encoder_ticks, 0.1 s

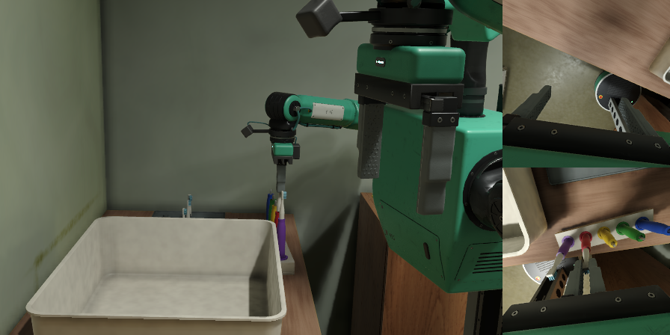R joints 92 114 -79 143 -81 98 41, 255 -463 206, 0 0 -100, -21 -98 0, 10. L joints 166 68 -134 97 118 -115 25, 431 489 473, 0 0 -100, 0 -100 0, 110. Torso joints 600. Base. Camera 685 968 606, -23 -95 -23, -97 23 2
3094,3346,1146,3671,1131,3167,2515,10,3938,2818,520,3156,3392,738,2338,110,600,0,0,2048

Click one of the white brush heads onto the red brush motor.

3081,3350,1117,3671,1103,3139,2508,0,3935,2810,522,3150,3396,738,2337,110,597,0,0,2048
